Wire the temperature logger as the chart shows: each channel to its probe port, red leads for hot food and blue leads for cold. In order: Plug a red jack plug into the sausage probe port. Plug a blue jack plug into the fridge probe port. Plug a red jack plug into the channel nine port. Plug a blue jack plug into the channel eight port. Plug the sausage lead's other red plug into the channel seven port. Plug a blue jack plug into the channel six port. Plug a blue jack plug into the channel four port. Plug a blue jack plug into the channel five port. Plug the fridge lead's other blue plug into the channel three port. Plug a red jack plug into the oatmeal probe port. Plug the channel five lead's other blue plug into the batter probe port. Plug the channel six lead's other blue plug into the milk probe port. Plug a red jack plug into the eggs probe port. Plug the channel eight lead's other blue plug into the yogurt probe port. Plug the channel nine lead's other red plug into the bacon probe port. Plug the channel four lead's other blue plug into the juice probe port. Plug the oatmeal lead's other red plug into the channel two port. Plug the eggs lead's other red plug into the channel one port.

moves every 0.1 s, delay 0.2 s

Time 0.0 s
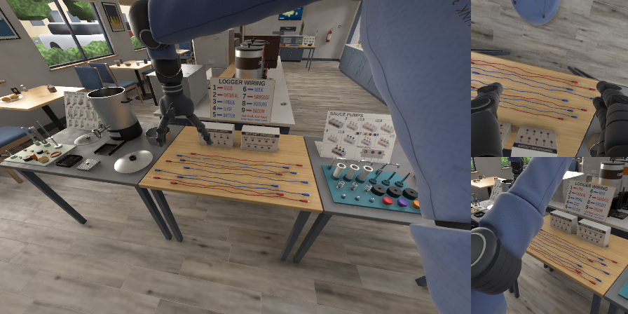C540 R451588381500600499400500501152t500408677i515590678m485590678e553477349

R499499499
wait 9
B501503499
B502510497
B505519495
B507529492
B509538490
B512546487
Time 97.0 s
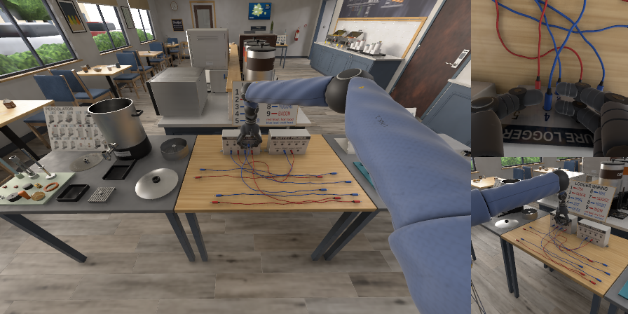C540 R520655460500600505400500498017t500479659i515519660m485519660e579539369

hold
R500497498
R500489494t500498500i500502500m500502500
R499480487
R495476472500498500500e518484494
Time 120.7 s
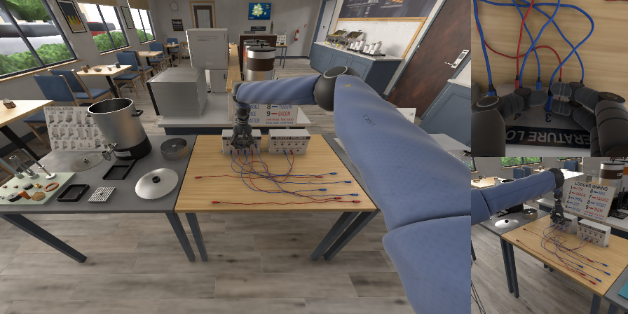C540 R509656460500600505400500498005t500485658i515512659m485514660e571538370

R499497497t500493501i500503501m500503500
R499488492m500502500
R502478484t500498500i500502500e511485497
R514476471t500502499e532479492
R528480461500501500500t500498499i500505500m500505500
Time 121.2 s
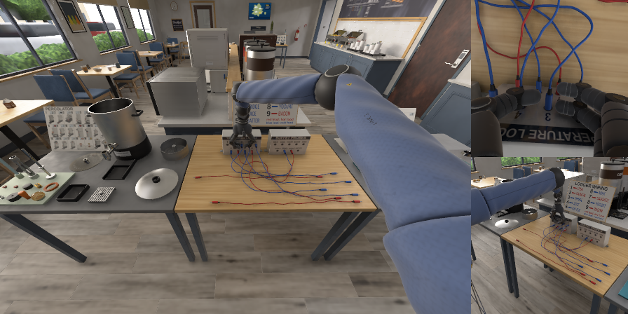C540 R509654458500600505400500498023t500475659i515520660m485521660e572536370

R543488459499504501500t500498500
R551493461499508501500
R556498463499515501500e562501479
R556498465499521501500e562503475
R557499466499524502500e560507473
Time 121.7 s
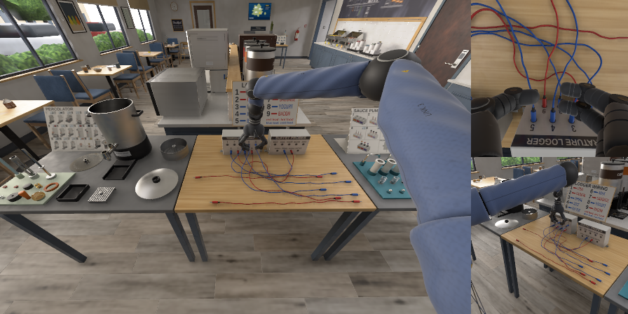C540 R526645440500600506400500504029t500473659i515525660m485525660e600528362

R558500465500525501500e557508471
R558501465500525501500e555508468
R557502466500525502500e552509466
R557504466500526502500e551511463
R557505466500526501500e549512461
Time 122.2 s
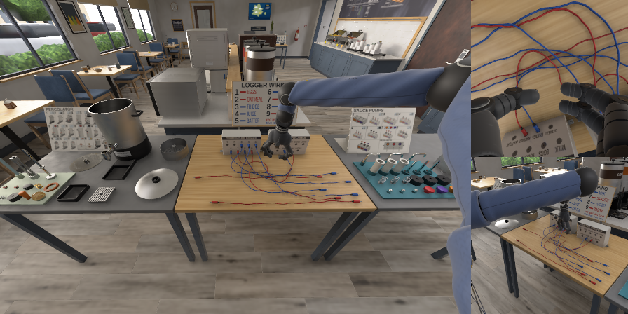C540 R557646422500600508411497546030t500473659i515526660m485526660e633529346

R557506466500525501500e545513460
R557507467500525501500e543514458
R557509466500525501500e540513456
R556510466500525501500
R556511466500525501500
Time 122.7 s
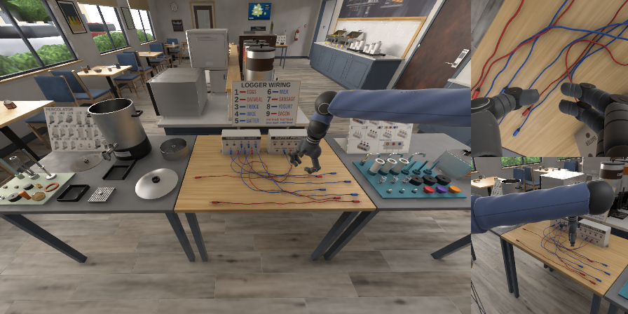C540 R588649404501600509443493582030t500473659i515526660m485526660e660535323

R556511468500525501500
R556514467500524501500e530515451
R555515467500521501500e526513452
R551514470501514500500
R545515472500507500500
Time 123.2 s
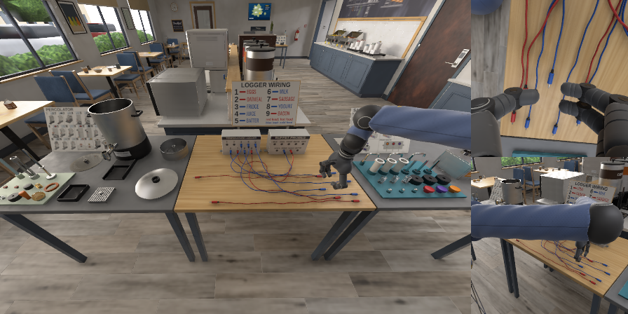C539 R619656386502600509486492599030t500473659i515526660m485526660e679542296

R537516477
R527516483500501499500
R517514489
R510510494
R504504497
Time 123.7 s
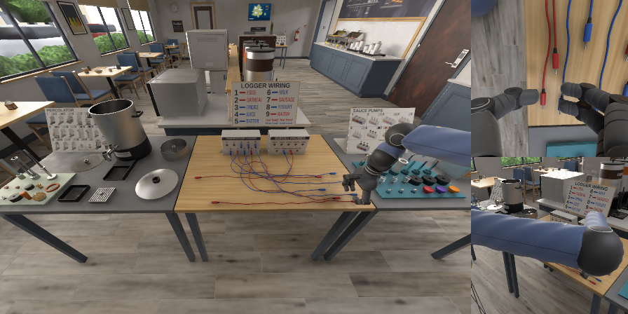C539 R641666374503600509501491600030t500473659i515526660m485526660e688550276

hold
hold
R499499499
R500504500
R502508501501499500500t500504500i500496500m500496500
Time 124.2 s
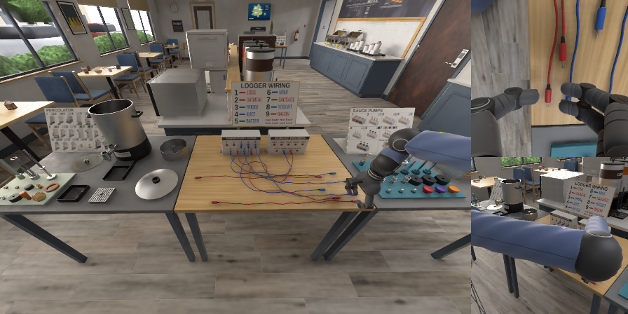C539 R644669372503600509501491600030t500473659i515526660m485526660e688551274

R502510501t500505499i500498499m500498499
R501510500502500500500t500503500i500497500m500497500
R499509499t500502499i500498499m500498499
R499506498t500505497i500495498m500495498
R499503500t500500499i500499500m500499500e499499502
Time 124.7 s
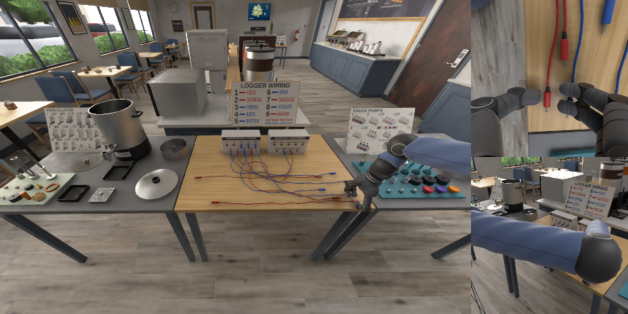C539 R645675373503599510500490599023t500477658i515523660m485523660e688553274

R499501500t500502499i500497499m500497499
Rt500502502i500497501m500497501
Ri500496501m500496501
Rt500503501i500496501m500496501
Rt500503501i500496501m500496501
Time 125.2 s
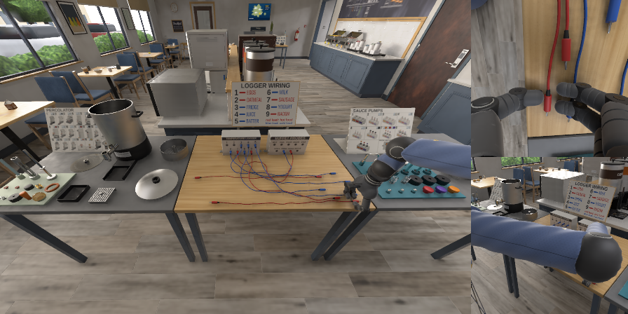C539 R645677373503599511500489599015t500481658i515519659m485519659e688553274

Rt500503500i500495500m500495500
Rt500503500i500495500m500495500
Rt500504500i500495500m500495500
Rt500499500i500495500m500500499
Ri500495500m500501500
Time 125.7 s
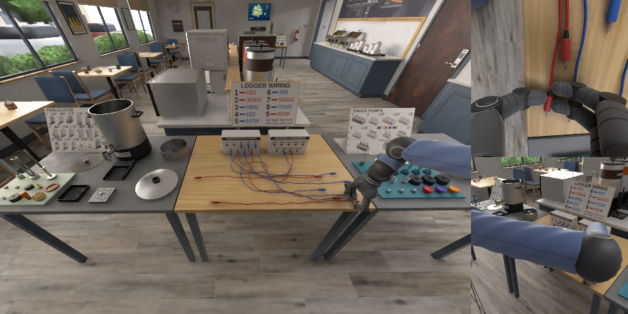C539 R645677373503599511500489599005t500485659i515512660m485513660e688553274

Ri500494499
Ri500494500
Rt500504498i500498498m500497498
Rt500505498i500498498
hold
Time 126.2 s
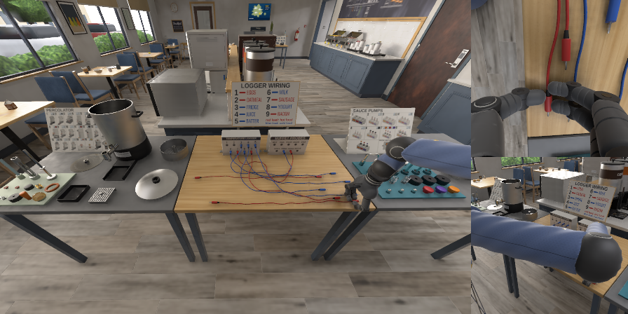C539 R645677373503599511500489599004t500483659i515506661m485513660e688553274

hold
R499488499m500497499
R496478502500499500500
R483474515500497500500
R469475530500492499500
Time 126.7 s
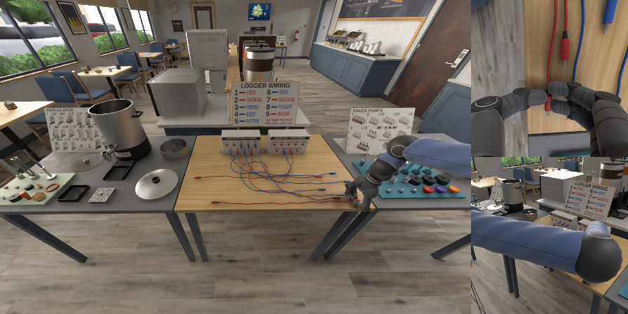C539 R645674373503599511500489599003t500485658i515507660m485512660e688552274

R459478541499482498500t500505498i500497498m500496499e479484552
R455482545498472498500i500496498
R454484546498467498500t500506497m500495498
R454486545498465498500i500495497
R453488544499464497500t500507496i500494497m500494497e465486554
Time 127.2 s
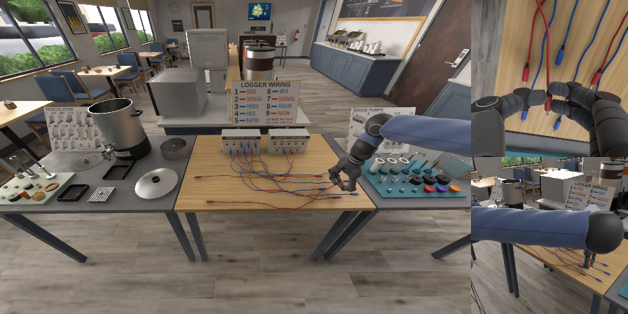C540 R627662392502600510468491594002t500485659i515507660m485512660e681545293

R452490544499464497500e462488553
R450491543499464498500e458488552
R449494542499464498500t500509495i500493496m500493496
R449496541500465498500
R448498540500465498500
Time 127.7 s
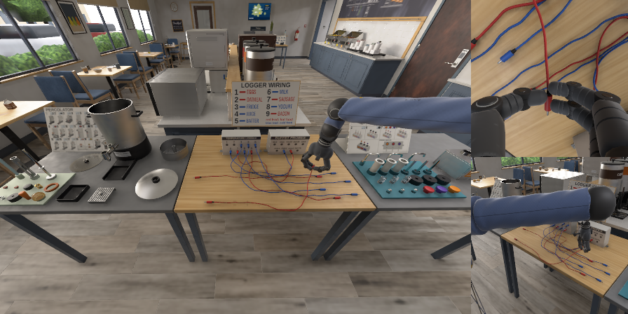C540 R602658416500600507415496553002t500485659i515507660m485512660e661538322

R448501539499470498500t500510495i500492496m500492496e445496545
R449503540500476498500
R456506539501486499500t500511494i500491495m500491496
R466511536501495499500i500490494m500490495
R481515532t500512493
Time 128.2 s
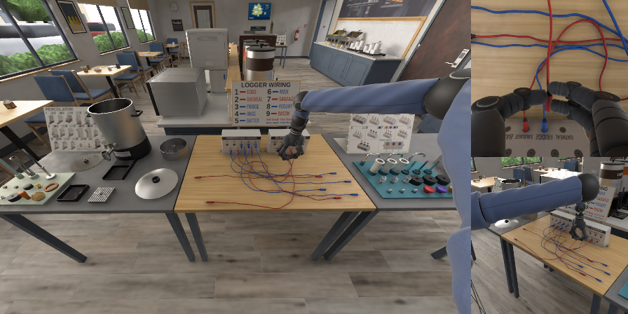C540 R575659438500600504400500501002t500485659i515507661m485512660e633534347

R493518526
R499514517t500513492i500489493m500489494
R500509510
hold
R501500500t500514491i500488493m500487493
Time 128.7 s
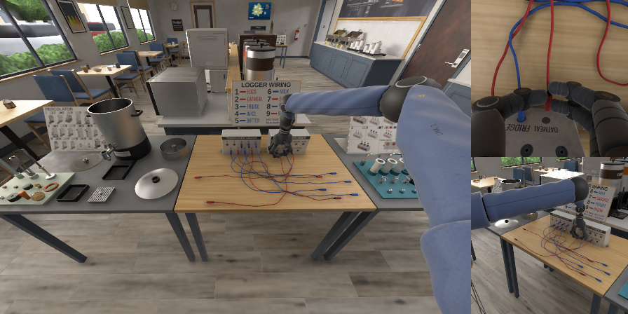C540 R567668453500600504400500499001t500486659i515507661m485512661e615541358

hold
Rt500515490i500487492
hold
Rt500516489m500486492
hold
R500498499t500517489i500486491m500485492
